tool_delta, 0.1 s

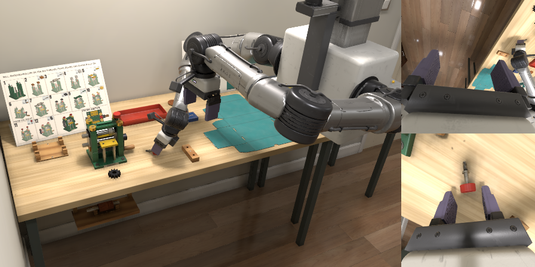R -101 998 1433, -39 91 17, 40 0 92, 47. L 39 580 1039, 0 100 0, -58 0 82, 94. Base. Camera 1043, 4 54 84, 100 -7 0

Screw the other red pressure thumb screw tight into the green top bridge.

R500501520 L500500500 B500500500
